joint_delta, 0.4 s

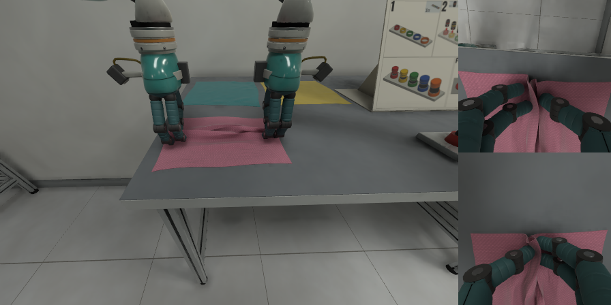R joints 83 43 -68 95 77 -87 -115, 482 -89 15, -1 0 -100, -100 -5 1, 1, tips 0 -8 143, 12 9 145, -12 11 145. L joints 81 46 -67 99 -104 88 71, 469 110 15, -2 0 -100, 100 5 -2, 12, tips 0 14 143, 12 -20 145, -12 -10 145. Torso joints 446. Base. Head 0 40. Camera 189 0 197, 77 0 -64, 0 -100 0

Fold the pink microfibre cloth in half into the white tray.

R500500499499498501499499t500509497i500491497m500493498 L500500500499496497500488t500492497i500513498m500507498
